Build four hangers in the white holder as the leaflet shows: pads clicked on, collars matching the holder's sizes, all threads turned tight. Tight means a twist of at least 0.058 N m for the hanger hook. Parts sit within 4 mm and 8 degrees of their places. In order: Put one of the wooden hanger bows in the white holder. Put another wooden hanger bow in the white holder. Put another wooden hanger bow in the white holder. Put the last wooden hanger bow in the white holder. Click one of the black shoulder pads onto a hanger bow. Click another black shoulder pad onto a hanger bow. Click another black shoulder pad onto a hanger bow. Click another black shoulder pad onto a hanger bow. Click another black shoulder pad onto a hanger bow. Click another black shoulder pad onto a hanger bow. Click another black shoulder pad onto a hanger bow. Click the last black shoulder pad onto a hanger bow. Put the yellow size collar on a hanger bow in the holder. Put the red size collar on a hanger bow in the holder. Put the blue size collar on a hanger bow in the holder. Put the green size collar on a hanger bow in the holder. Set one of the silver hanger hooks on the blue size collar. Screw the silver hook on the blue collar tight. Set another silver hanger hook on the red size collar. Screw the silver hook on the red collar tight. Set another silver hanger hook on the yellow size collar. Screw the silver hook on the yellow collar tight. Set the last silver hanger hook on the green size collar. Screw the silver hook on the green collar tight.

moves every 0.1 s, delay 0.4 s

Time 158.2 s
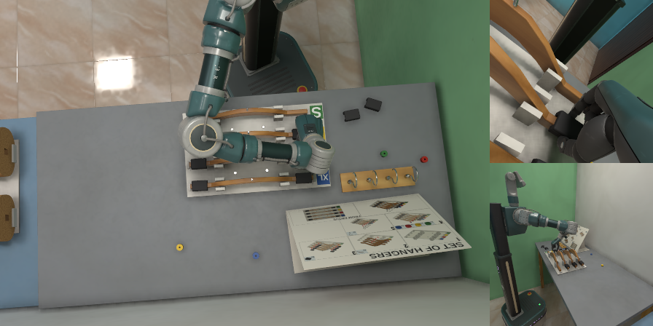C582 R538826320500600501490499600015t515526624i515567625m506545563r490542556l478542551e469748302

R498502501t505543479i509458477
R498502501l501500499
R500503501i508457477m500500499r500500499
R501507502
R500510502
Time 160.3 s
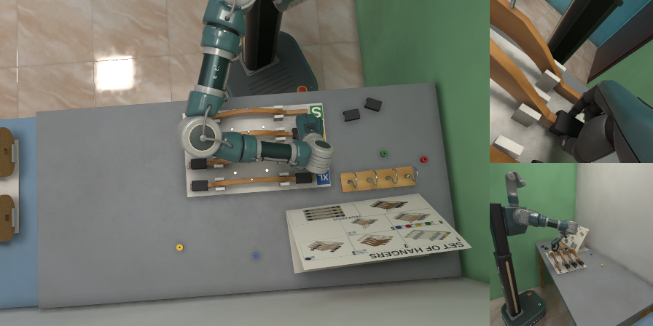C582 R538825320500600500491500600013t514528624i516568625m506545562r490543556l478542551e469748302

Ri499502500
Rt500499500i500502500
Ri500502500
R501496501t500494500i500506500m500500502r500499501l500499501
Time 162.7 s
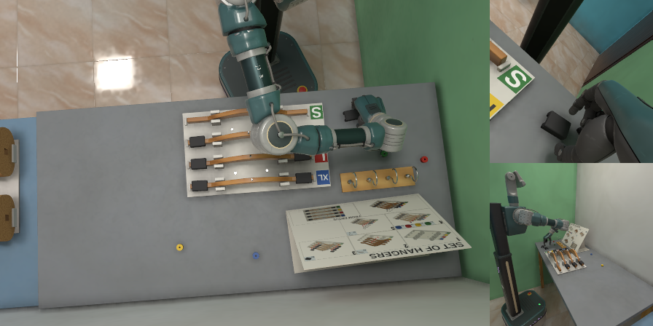C582 R581823333500600500478500598029t515516624i515577625m506543574r490540566l478539560e513752303

R498514509500501500500
R498517510
R499517507500501500500
R500515503
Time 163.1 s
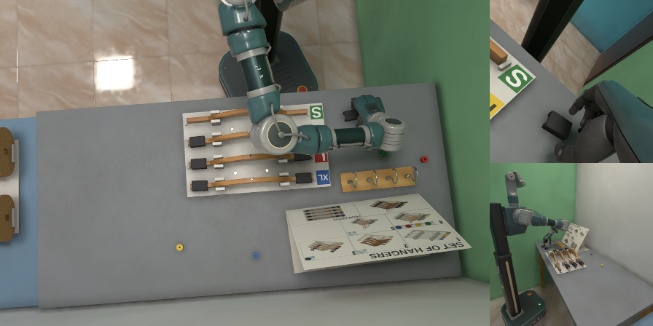C582 R581824334500600500478500598029t515516624i515577625m506543574r490540566l478539560e513752303

R500511501
R501507501
R501504501
hold
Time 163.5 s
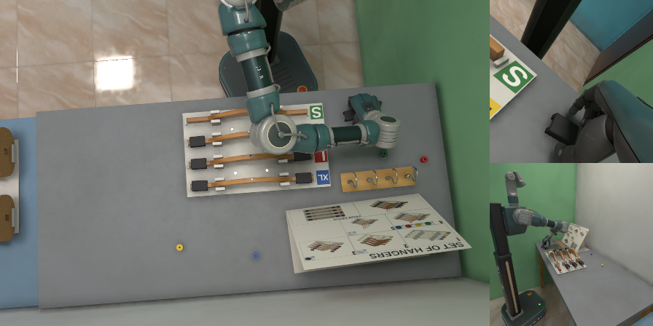C582 R580831337500600500479500598029t515516624i515577625m506543574r490540566l478539560e513756305

hold
hold
Rt500505500i500494500
Rt500511500i500489500
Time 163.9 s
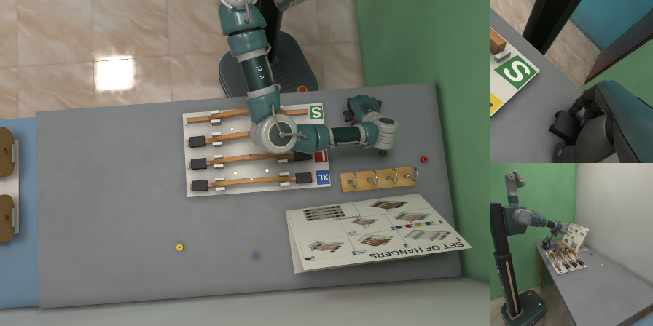C582 R580834337500600500479500598029t515516624i515577625m506543574r490540566l478539560e513758306

Rt500512500i500488500
Rt500511500
Rt500499500i500498500
Rt500506498i501491497m500500499r500500499l501500499
Rt501513496i502483495m500500497r500500497l501500497
Rt502520494i503480493
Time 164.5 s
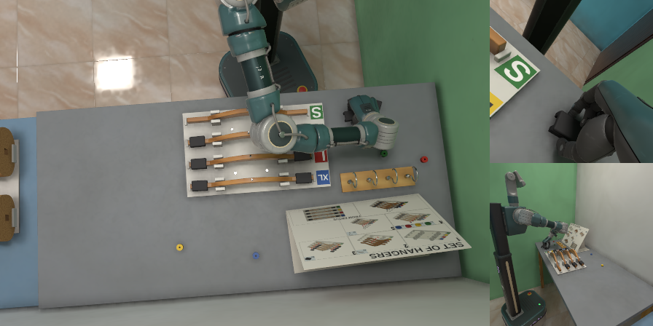C582 R580834337500600500479500598017t515524624i515569626m506543574r490540566l478539560e513758306

Ri503482494m500500497r500500497
Rt502520494i503481494m500500497r500500497l501500497
Rm500500497
Rm500500497r500500497
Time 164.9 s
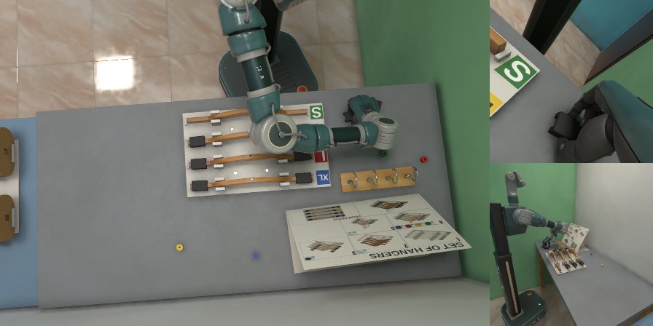C582 R580834337500600500479500598016t515524624i515566625m506543573r490540565l479539559e513758306

Rm500500497r500501497l500500498
R500497502
R500492502m500500497r500501498l500501498
R495485501e494491495
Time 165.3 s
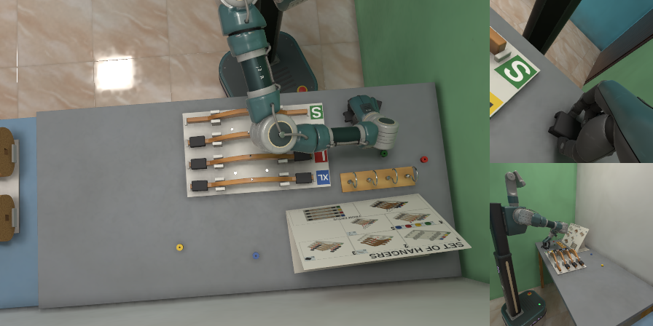C582 R580834337500600500479500598015t515525624i516566625m506544569r490540561l479539555e513758306

R487480501499501500500e485485491
R474479503497502500500m500501498r500501499l500501499
R461481505496503499500
R451485505495504499500
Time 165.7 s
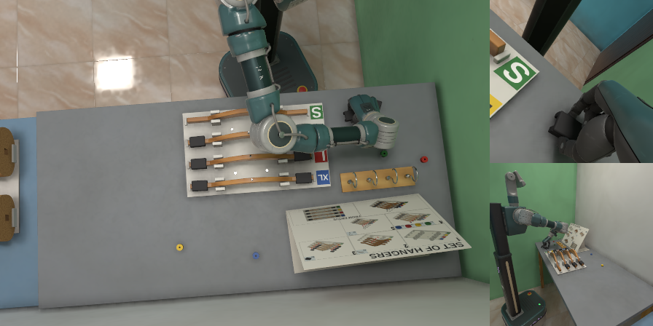C582 R580832337500600500479500598015t515525624i515566625m507544566r490541558l479539553e513758305

R446488505495505500500r499501499l500501499e447485494
R446489505494504500500e447484498
R447489505494504500500e446484502
R453493505495504500500e450487505
